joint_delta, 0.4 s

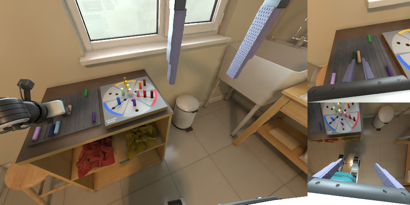R joints 148 35 -108 102 -42 98 -117, 342 -147 324, 0 0 -100, 0 -100 0, 128. L joints 93 70 -106 122 -140 66 -99, 543 346 57, 67 17 -72, 24 -97 0, 24. Torso joints 259. Base. Camera 150 -12 450, 70 -10 -71, -15 -99 0

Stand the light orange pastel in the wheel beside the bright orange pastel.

R501499501497501502499500 L572429494336848548292500 T498 B500500500
